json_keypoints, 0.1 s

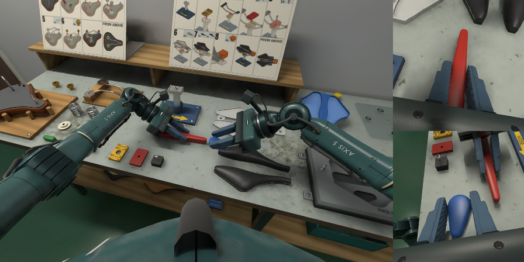R 456 -55 925, 15 81 -57, 98 -19 -1, 31. L 544 41 846, -20 -80 -57, -97 25 0, 20. Base. Head 0 47. Camera 109 0 1331, 68 0 -73, 0 -100 0
{"right": {"points": [438.5, -152.3, 993.0, 431.1, -50.6, 924.8, 480.9, -60.0, 924.2]}, "left": {"points": [568.7, 136.8, 914.3, 525.0, 46.2, 846.0, 564.0, 36.2, 846.1]}, "base": [0.0, 0.0, 0.000], "head": [-0.001, 0.820]}

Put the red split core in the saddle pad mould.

{"right": {"points": [438.5, -152.4, 993.1, 446.2, -53.5, 924.8, 465.8, -57.2, 924.6]}, "left": {"points": [568.7, 136.8, 923.4, 534.8, 43.6, 855.0, 554.2, 38.7, 855.0]}}
